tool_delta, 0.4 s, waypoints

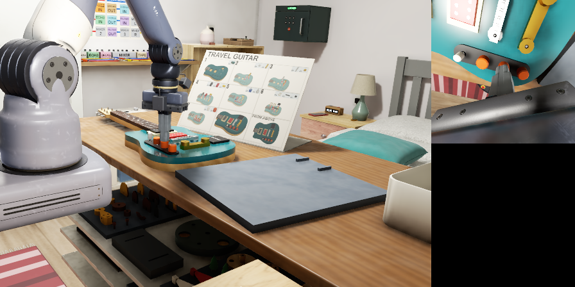R -123 281 1082, 0 100 0, 95 0 -30, 0. Base. Camera 354, 1 26 97, 100 -4 0

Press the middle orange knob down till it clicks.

R498500516500500501501 B500499500
